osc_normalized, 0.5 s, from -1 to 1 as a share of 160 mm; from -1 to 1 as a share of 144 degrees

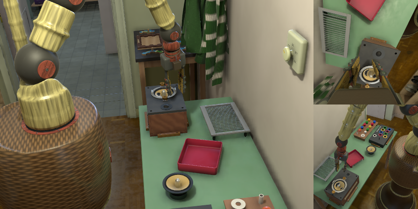R 526 307 195, 7 17 -98, -99 -14 -9, 42. Base. Camera 187 -1089 956, 15 85 -50, 97 -22 -7

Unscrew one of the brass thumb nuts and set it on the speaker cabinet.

[-0.213, 0.221, -0.026, -0.054, 0.027, -0.061, 0.36, 0.000, 0.000, 0.000]
